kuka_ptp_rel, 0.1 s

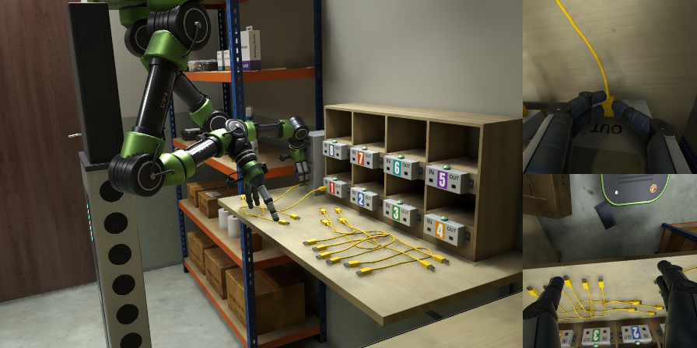R joints -28 -33 136 -43 -106 -68, 286 -214 986, 26 0 -96, 0 100 0, 126, tips 0 -75 146, 12 74 147, -12 74 147. L joints -1 30 57 -31 -78 -93, 673 243 913, 9 -17 -98, 18 97 -15, 7, tips 0 11 143, 12 -13 146, -12 -14 146. Torso joints 755. Base. Camera -244 -1393 1402, 40 89 -23, 91 -42 -5

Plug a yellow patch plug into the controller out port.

L: GRIP(0.0)
